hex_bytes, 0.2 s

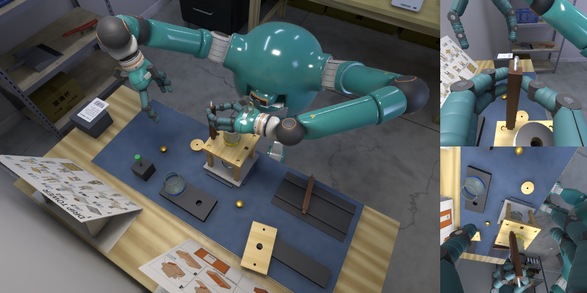R -192 601 533, 25 97 -4, 15 0 99, 100, tips 0 -59 145, 12 58 147, -12 58 147. L -35 613 507, -83 24 50, 53 9 84, 11, tips 0 16 145, 12 -12 146, -12 -13 146. Base. Camera 943, -2 85 53, 100 3 0

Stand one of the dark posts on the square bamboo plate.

8008008008008008003488008008008008008008008008007838F98237E388D717FF780082A8268007E980B8007E3817800800800
